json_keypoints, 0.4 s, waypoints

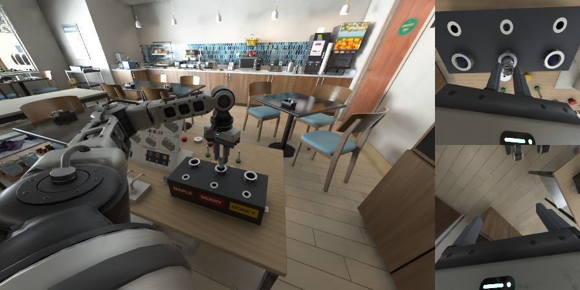R 311 -256 445, 0 0 -100, 0 100 0, 110. L 384 360 164, 0 0 -100, -23 97 0, 24. Base. Head 48 32. Camera 100 66 478, 57 63 -54, 74 -67 0
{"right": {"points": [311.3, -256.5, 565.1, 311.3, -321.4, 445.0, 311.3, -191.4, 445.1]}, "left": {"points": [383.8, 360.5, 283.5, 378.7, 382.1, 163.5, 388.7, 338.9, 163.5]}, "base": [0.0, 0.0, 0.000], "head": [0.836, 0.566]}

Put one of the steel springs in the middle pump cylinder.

{"right": {"points": [311.3, -256.5, 565.1, 311.2, -321.4, 445.0, 311.2, -191.4, 445.1]}, "left": {"points": [382.7, 360.4, 263.6, 378.6, 377.1, 143.6, 386.4, 343.8, 143.6]}, "base": [-0.1, 0.0, 0.000], "head": [0.833, 0.566]}
